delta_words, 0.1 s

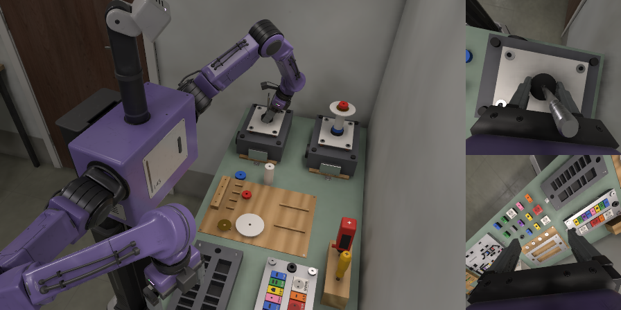R -102 719 389, 0 100 0, 68 0 73, 94. L 158 963 1335, -40 91 12, 28 0 96, 47. Base. Camera 1092, 1 66 75, 100 -1 0

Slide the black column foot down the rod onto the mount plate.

R right 0 L down 2 close 10 B500500500
